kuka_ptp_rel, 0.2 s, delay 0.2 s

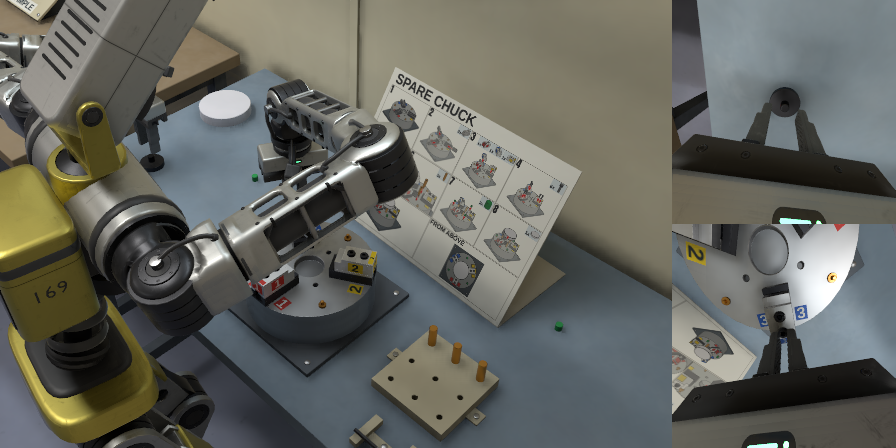R joints 106 8 -106 98 -76 74 15, 374 34 141, 0 0 -100, -95 32 0, 10. L joints 100 104 -115 119 -100 78 -154, 272 455 58, 0 0 -100, 16 -99 0, 34. Torso joints 414. Base. Camera -145 -853 1032, 41 61 -68, 82 -57 -1

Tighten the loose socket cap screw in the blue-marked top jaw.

R: PTP_REL {A1 1.54, A2 -0.06, A3 -1.73, A4 0.20, A5 1.43, A6 -1.58, A7 23.34}
R: GRIP(0.4)
L: PTP_REL {A1 0.00, A2 0.02, A3 0.03, A4 0.05, A5 -0.01, A6 0.03, A7 0.02}
